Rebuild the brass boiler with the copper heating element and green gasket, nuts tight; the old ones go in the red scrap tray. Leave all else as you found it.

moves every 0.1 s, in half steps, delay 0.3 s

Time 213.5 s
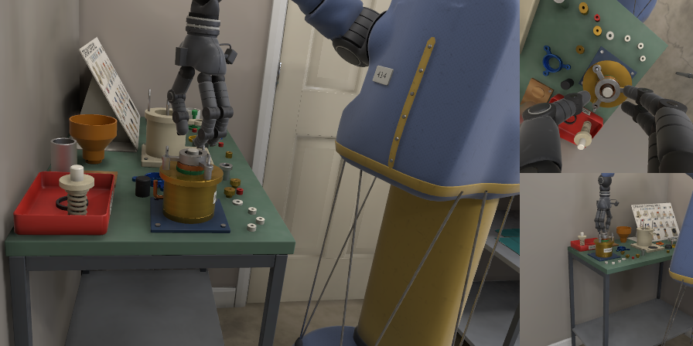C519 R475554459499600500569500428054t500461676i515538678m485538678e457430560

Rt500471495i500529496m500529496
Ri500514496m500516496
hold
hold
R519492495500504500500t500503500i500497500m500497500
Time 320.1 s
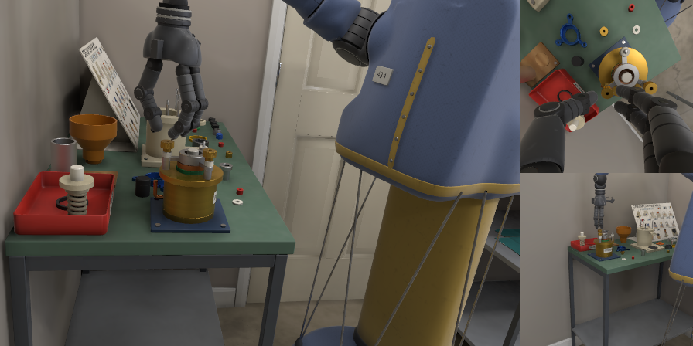C519 R463550456500600500591500459029t500474677i515525678m485525678e453437561

R516480535500400500500e515470532
R519494543500398500500e512476535
R522504546500396500500e508482538
R523516550500396500500e504488538
R526530554500396500500e500496537
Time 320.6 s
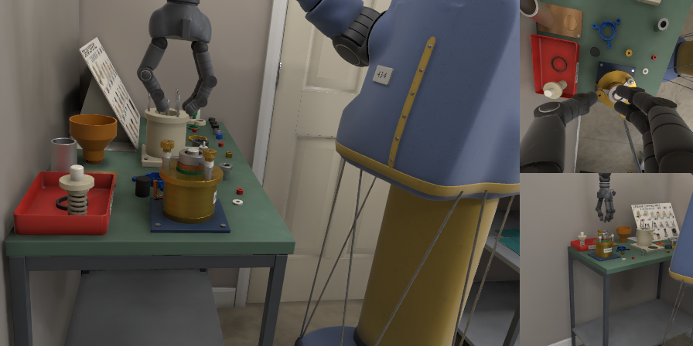C519 R466541464500600500591500542029t500474677i515525678m485525678e459425568

R526540554500396500500e497502533
R524552551500396500500e492510529
R521560548501396498500e489516521
R519570544501398498500e484524513
R518578540500400500500e481530505
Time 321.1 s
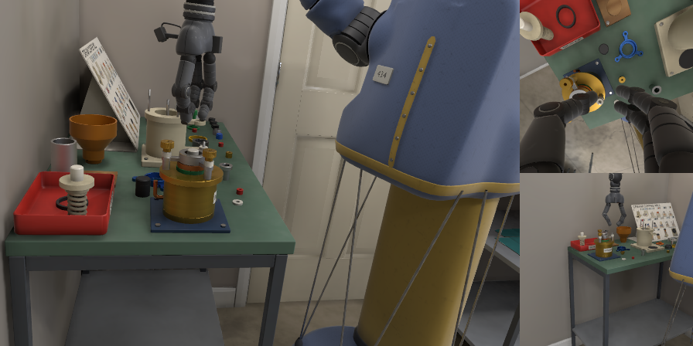C519 R472549478500600499515501599029t500474677i515525678m485525678e460421578

R517586533500402500500e477536493
R512592522500404500500e473542480
R509588515500416500500e466556482
R506574507500438500500e454580496
R503550503500462500500e456580508
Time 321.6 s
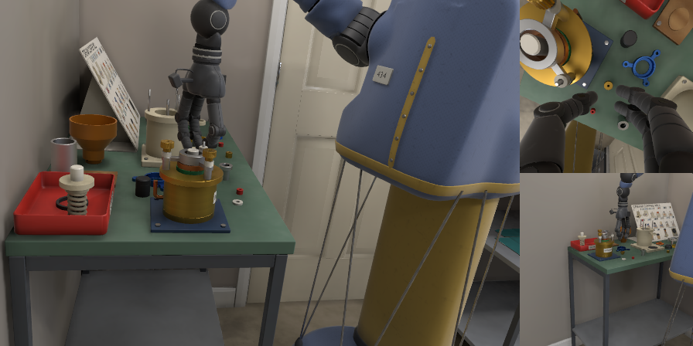C519 R476571488500600500429500571029t500474677i515525678m485525678e457427580

R502520501e475548509
R504502500499496502500e491516507
R505496498499500502500e498502504
hold
hold
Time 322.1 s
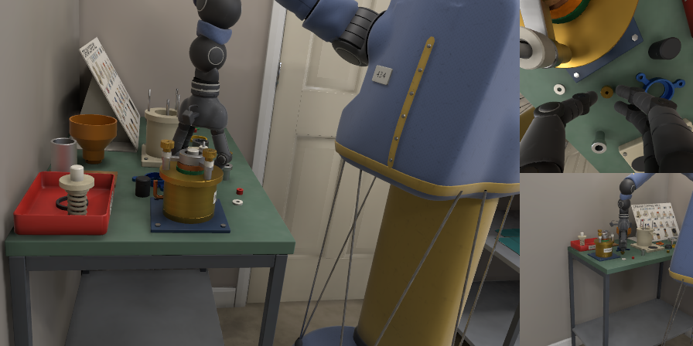C519 R476586490500600500407500537029t500474677i515525678m485525678e448443577

hold
R502496501
R502496501
hold
hold
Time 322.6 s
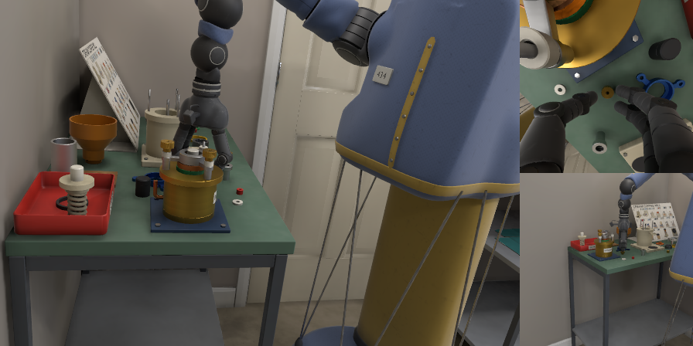C519 R476586490500600500407500537029t500474677i515525678m485525678e448443577

R501510498
R501520498
R501526498
R503524499
R503520499
R503514499
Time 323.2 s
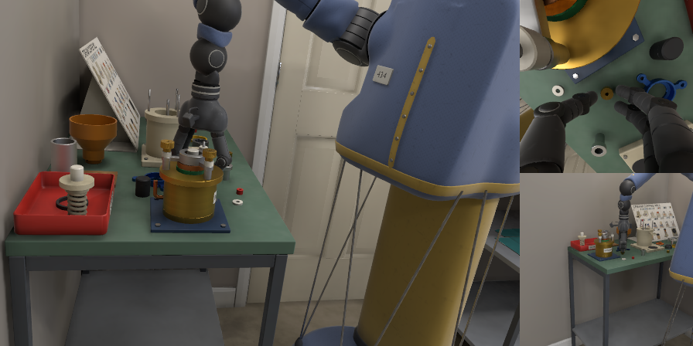C519 R476588490500600500407500537029t500474677i515525678m485525678e447444577

hold
hold
hold
hold
Rt500506500i500494500m500495500
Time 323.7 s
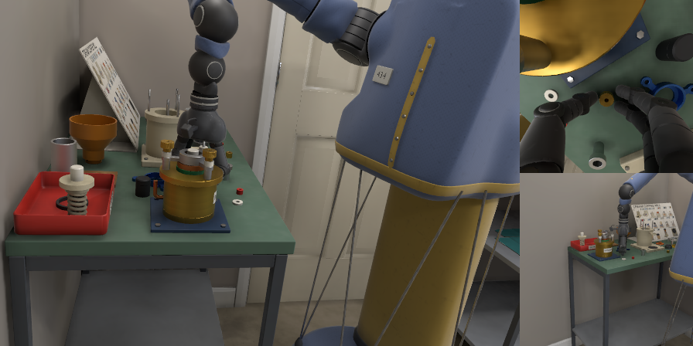C519 R476593490500600500407500537029t500474677i515525678m485525678e446448575

hold
Rt500506500i500494500m500495500
Rt500506500i500494500m500495500
Rt500506500i500494500m500495500
Rt500502499i500499499m500499500
Rt500506497i500496498m500497498
Rt500510495i500492496m500494497
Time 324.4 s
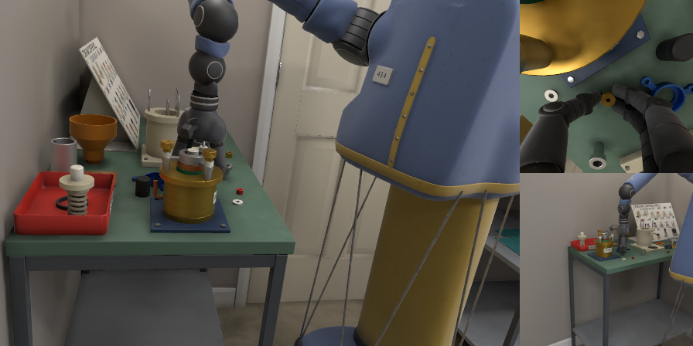C519 R476593490500600500407500537017t500480677i515519679m485520678e446448575

Rt500513494i500490496m500491496
Rt500512495i500490496
R504490500500498500500t500507498i500493498m500495499
R504476500
R503454497500492500500e512470513
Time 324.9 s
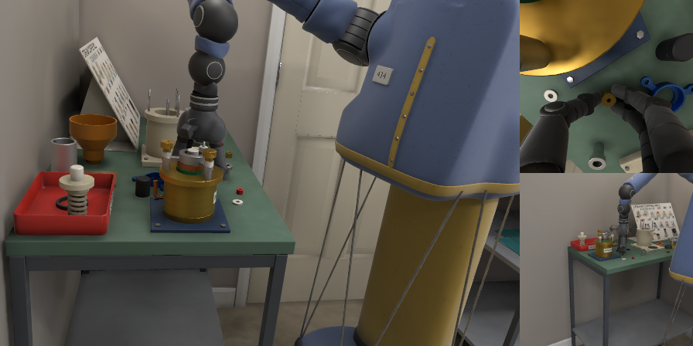C519 R476593490500600500407500537013t500483676i515517678m485518677e446448575

R503430493500482500500t500508497e521452517
R505412483500474500500t500509496i500492497m500494497e526444515
R508404475500472500500t500510496i500491497m500493497e530444510
R508402469502472501500t500511495i500490496m500492497e532444502
R509404463502470501500e533446494
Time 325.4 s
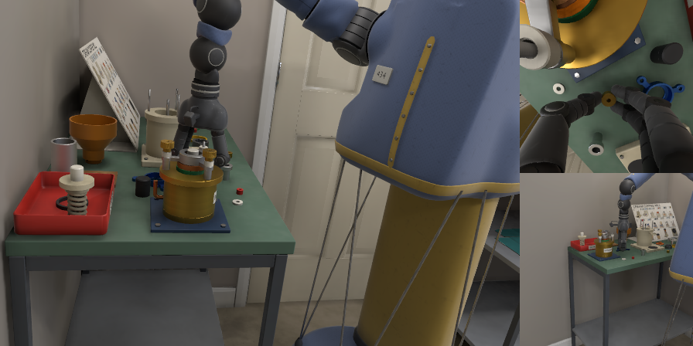C519 R476584489500600500405500530013t500482676i515517678m485518678e449441577

R509412456500468500500t500511496e533448488
R510422454501466498500
R511438457501464498500
R510460461500466500500
R508488469500468500500
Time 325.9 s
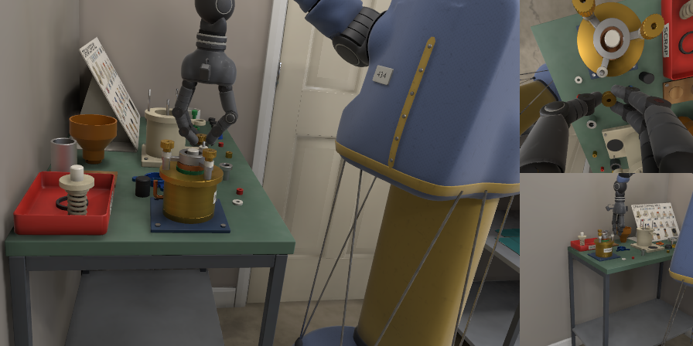C519 R478559480500600499400500503012t500483676i515517678m485518677e458425577

R506514481500470500500
R504522491500478500500
R503512497
hold
R504496500
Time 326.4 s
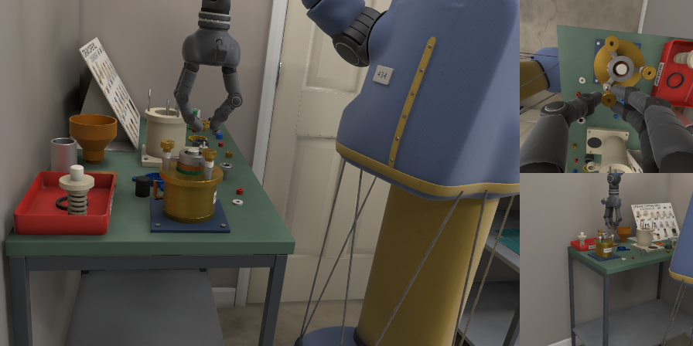C519 R479552471500600500404500471012t500483676i515517678m485518677e462420570

hold
hold
R505500498500498500500
R508502497
R507504499
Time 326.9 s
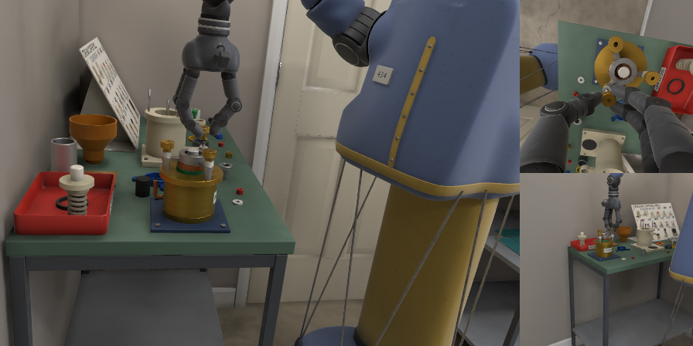C519 R479554471500600500405500468012t500483676i515517678m485518677e462421569

R504506500
R504508500
R504508500
R503508499e500502496
R503506499e500502496
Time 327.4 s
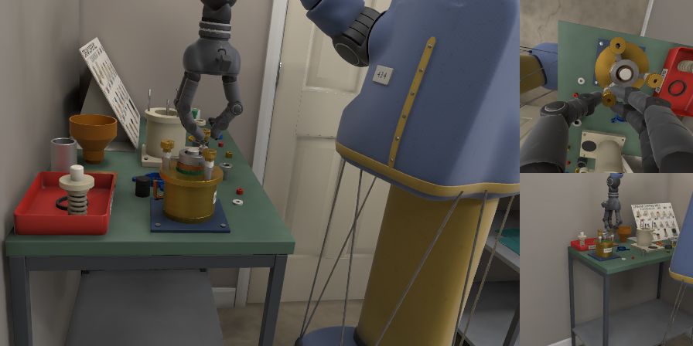C519 R480555471500600500406500467012t500483676i515517678m485518677e461422568

R503504499
R503504499
R503504499
R503502499
hold
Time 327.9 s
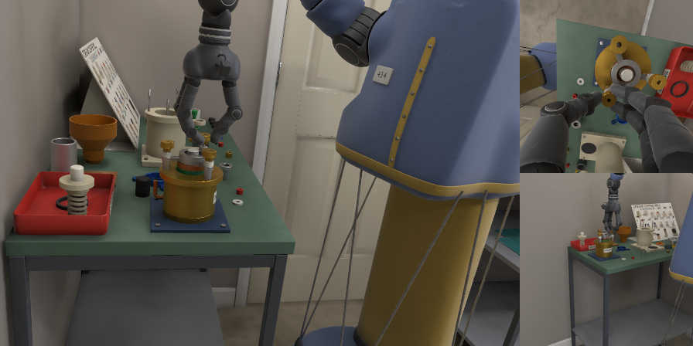C519 R480558471500600500406500467012t500483676i515517678m485518677e461422567

hold
R503498497499524502500
R503498497499550502500
R502498496500572500500
R502498494500590500500e485522500
R502498494500596500500
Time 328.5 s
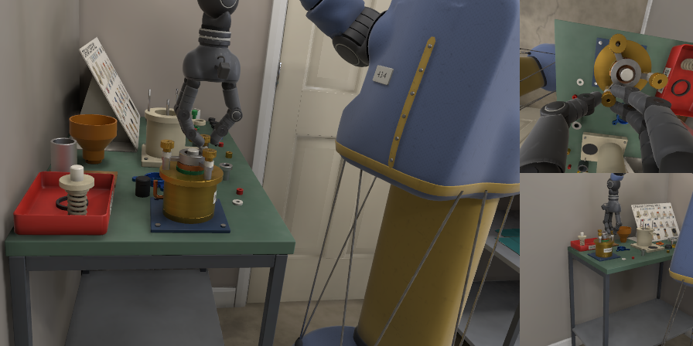C519 R480558471500600500404500473012t500482676i515516677m485517677e461423567

R502498494500598500500e487522501
R500498496500598500500
R500498496500600500500
R500498496500598500500e486522503
R499498497500598500500
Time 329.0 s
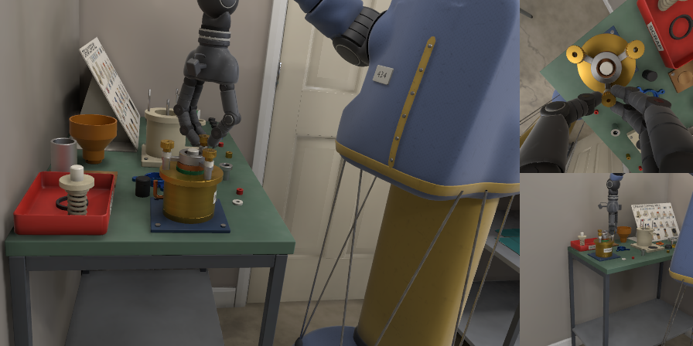C519 R480558470500600500413500550012t500483676i515516677m485518677e457428567

R499498497502600501500
R499498497502600501500e486524503
R498498499499596502500
R498498499499598502500e489520506
R500498500500598500500
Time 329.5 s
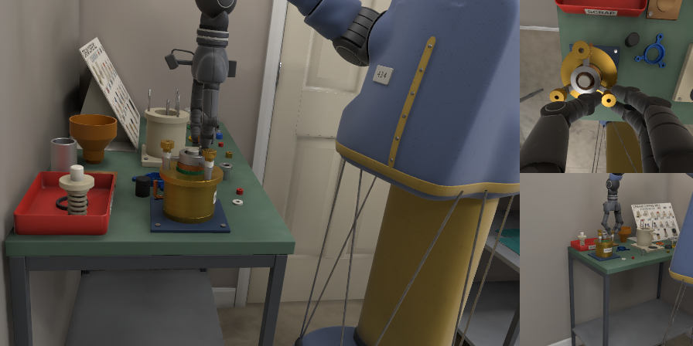C519 R479558470500600500488500599012t500483676i515517677m485518677e454434568

R500498500500598500500
R500498500500598500500e490520504
R501498503502596501500
R502498501502596501500
R502498501500598500500e491518507
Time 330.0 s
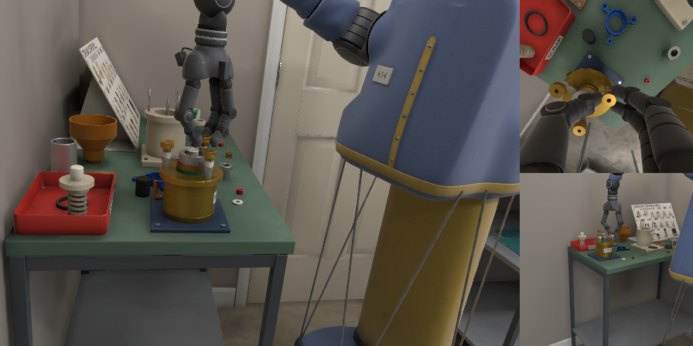C519 R478558470500600499571500570012t500483676i515517678m485518677e450439570

R504498502499598502500
R506498502501600503500
R504498502500598500500e490522504
R504498500500598500500
R506498500500598500500e492518503
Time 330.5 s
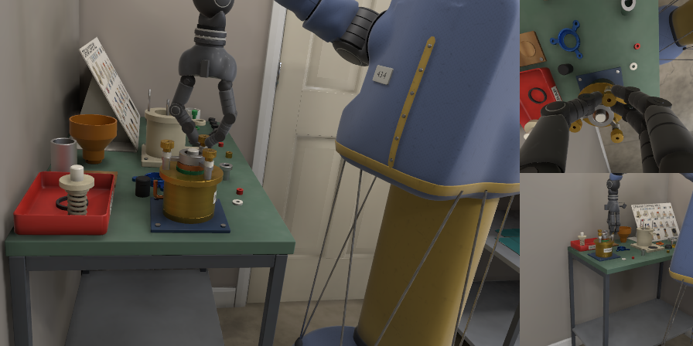C519 R478558471500600500599500487012t500483676i515517678m485518677e448443571

R506498500500596500500
R506498500500594500500e495514502
R507498499500592500500
R507498499500590500500e505490498
R505498498500590500500e510480497
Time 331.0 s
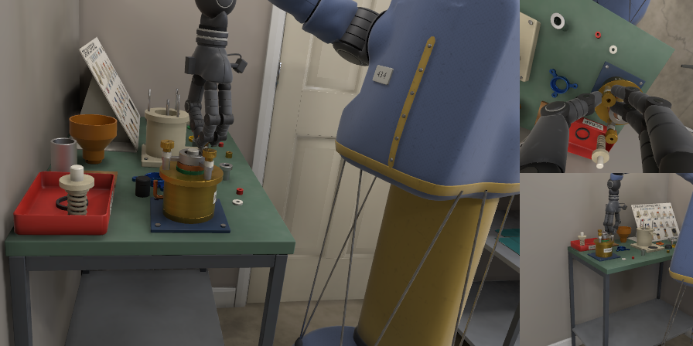C519 R479558472500600500550500414012t500483676i515517677m485517677e446447571

R506498496500592500500
R506498496500594500500e496512500
R505498498500564500500
R505498498500528500500
hold
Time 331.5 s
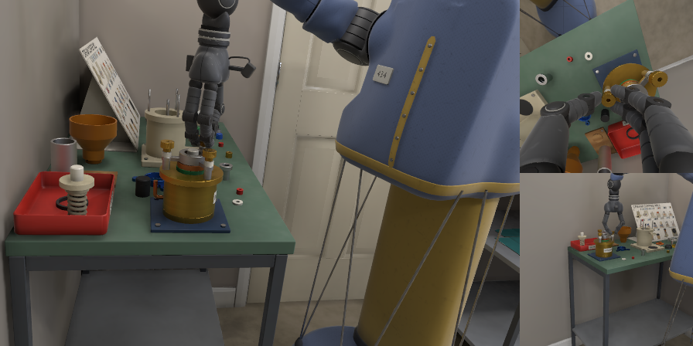C519 R480558471500600500467500406012t500482676i515516677m485517677e447446571

hold
R503498497500496500500t500510496i500493498m500494498e502496501
R502498496500492500500t500504498i500497499m500497499e509482499
R501498498500484500500t500499500i500501500m500501500e515470500
R501498498500472500500t500499500i500502500m500502500
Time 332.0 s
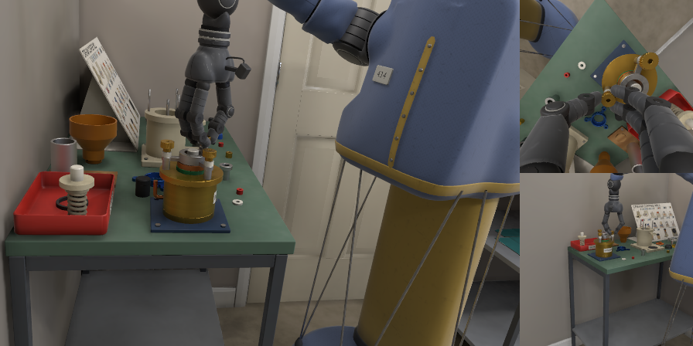C519 R480559471500600500441500419012t500482676i515516677m485517677e447447571

R501498498500444500500t500498500i500503500m500504500e508484501
R500498500500418500500t500497500i500504500m500505500
R500498500500406500500t500495499i500505500m500507500e506486502
R503498499500404500500t500495499i500505500m500504500
R503496499500404500500t500497500m500502501e506486500
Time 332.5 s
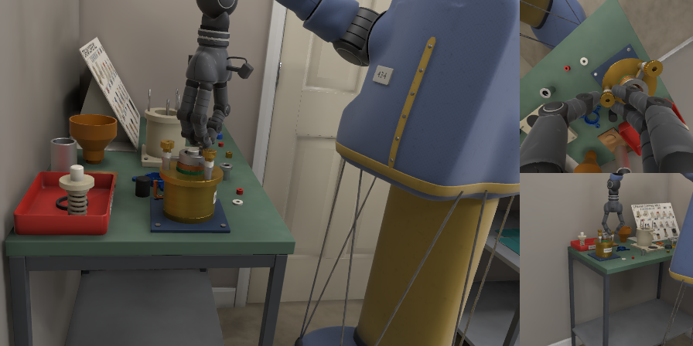C519 R479559471500600500462500407017t500479677i515518677m485519677e450441570

R501496498500404500500
R501496498500406500500e508484501
R503498499500408500500
R503498499500410500500
R503498499498412499500
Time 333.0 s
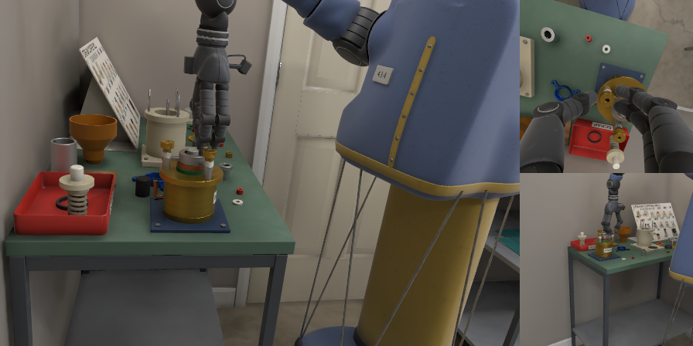C519 R479558471500600500540500408028t500474676i515524678m485525678e452436569

R501498498498408499500
R503498499500406500500
R503496497499404502500
R503496497499402502500e508486497
R503496497500400500500
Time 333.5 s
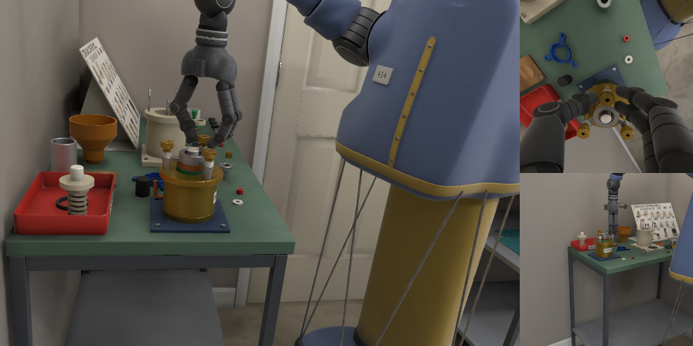C519 R479559471500600500598500478028t500474677i515524678m485525678e453433570

R505498498500400500500e512482496
R503498499500400500500
R504496500500400500500e512482496
R504496500500402500500
R505498498500402500500e512482496
